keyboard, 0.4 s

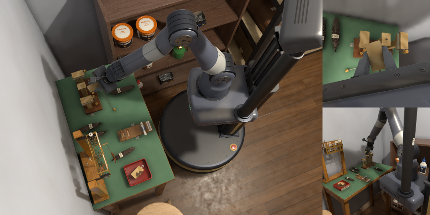R -253 1286 598, -61 79 3, -55 -45 70, 29. Camera 2236, 4 93 36, 100 -4 0

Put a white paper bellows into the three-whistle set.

> a1 f10 w46 k12 e14 l11 x29
